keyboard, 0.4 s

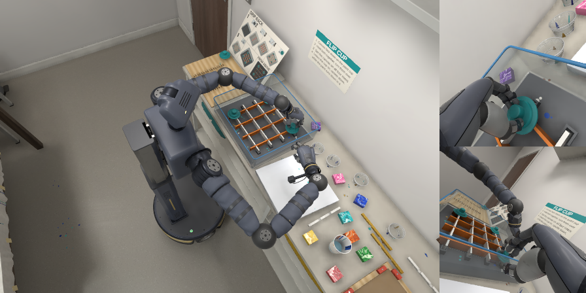R 356 1101 601, -8 82 57, -11 -58 81, 18, tips 15 30 125, 24 63 125, 7 63 126, -10 40 66, -21 39 59. L 406 1214 832, 0 100 1, -99 0 -11, 24, tips 15 -25 125, 24 -65 125, 6 -64 125, -10 -43 56, -22 -42 51. Base. Camera 1274, 0 87 50, 100 0 0

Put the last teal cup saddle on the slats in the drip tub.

L> a11 r21 w13 q2 z12 thumb 0 4 0 index 0 -6 0 middle 0 -7 0 ring 0 3 6 little -1 0 4
